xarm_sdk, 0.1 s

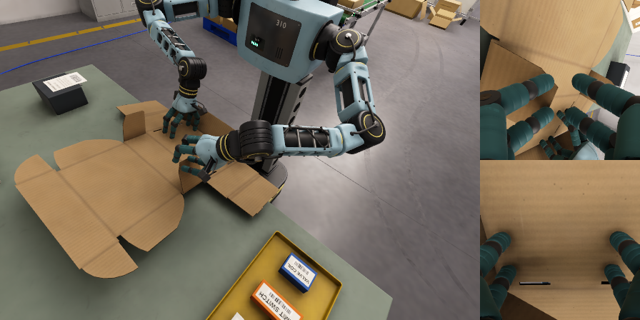R 440 -91 815, 29 0 -96, 96 2 29, 92, tips 19 -54 131, 19 55 131, -19 55 131, -19 -54 131. L 588 104 931, 30 -70 -65, 25 -60 76, 15, tips 19 18 127, 19 -13 127, -19 -14 127, -19 13 126. Base. Camera 833 415 1404, -56 -33 -76, -64 76 13
right.set_servo_cartesian([440.2, -91.4, 815.2, 163.4, 0.0, 91.0])
right.set_gripper_position(703)
right.move_thumb(19.0, -53.7, 131.1)
right.move_index(18.6, 54.8, 131.5)
right.move_middle(-18.6, 54.9, 131.3)
right.move_ring(-18.6, -54.5, 130.9)
left.set_servo_cartesian([588.4, 103.7, 931.3, 130.3, -0.2, 23.1])
left.set_gripper_position(116)
left.move_thumb(18.9, 18.3, 127.5)
left.move_index(18.6, -13.1, 126.5)
left.move_middle(-18.6, -13.7, 126.7)
left.move_ring(-18.6, 13.4, 126.5)
base.move(0.0, 0.0, 0.0)

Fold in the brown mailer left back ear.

right.set_servo_cartesian([442.4, -92.6, 806.8, 163.4, 0.2, 91.3])
right.set_gripper_position(711)
right.move_thumb(18.8, -53.9, 131.2)
right.move_index(18.6, 54.9, 131.7)
right.move_middle(-18.6, 54.9, 131.6)
right.move_ring(-18.6, -54.5, 131.2)
left.set_servo_cartesian([587.1, 130.9, 931.0, 127.3, 0.2, 24.1])
left.set_gripper_position(91)
left.move_thumb(19.0, 27.3, 131.5)
left.move_index(18.6, -28.1, 131.5)
left.move_middle(-18.6, -27.7, 131.7)
left.move_ring(-18.6, 27.4, 131.5)
